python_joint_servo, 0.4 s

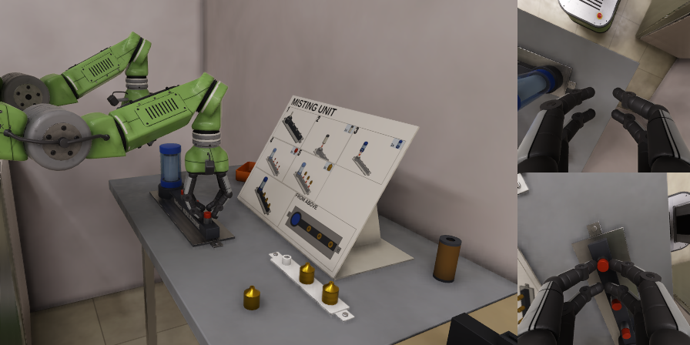R joints -14 -4 68 43 50 -134 -101, 524 -83 54, 0 0 -100, -96 27 0, 15, tips 18 -16 147, 18 15 148, -18 8 144, -18 -8 144. L joints 15 -19 86 50 112 157 29, 472 302 130, 0 0 -100, -36 93 0, 25, tips 19 20 146, 18 -21 147, -18 -20 147, -18 20 146. Torso joints 735. Base. Camera 203 -899 418, 46 84 -30, 88 -47 4
right.servo_j([-0.250, -0.078, 1.178, 0.742, 0.865, -2.331, -1.758])
right.gripper.move(0.015)
right.move_thumb(0.018, -0.016, 0.147)
right.move_index(0.018, 0.015, 0.148)
right.move_middle(-0.018, 0.008, 0.144)
right.move_ring(-0.018, -0.008, 0.144)
left.servo_j([0.262, -0.337, 1.501, 0.868, 1.963, 2.737, 0.499])
left.gripper.move(0.025)
left.move_thumb(0.019, 0.020, 0.146)
left.move_index(0.018, -0.021, 0.147)
left.move_middle(-0.018, -0.020, 0.147)
left.move_ring(-0.018, 0.020, 0.146)
torso.move(0.735)
base.move(0.000, 0.000, 0.000)

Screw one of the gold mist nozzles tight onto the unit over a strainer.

right.servo_j([-0.249, -0.078, 1.177, 0.743, 0.863, -2.329, -1.760])
right.gripper.move(0.026)
right.move_thumb(0.018, -0.022, 0.147)
right.move_index(0.018, 0.022, 0.147)
right.move_middle(-0.018, 0.019, 0.146)
right.move_ring(-0.018, -0.019, 0.146)
left.move_index(0.018, -0.020, 0.147)
left.move_ring(-0.018, 0.019, 0.147)
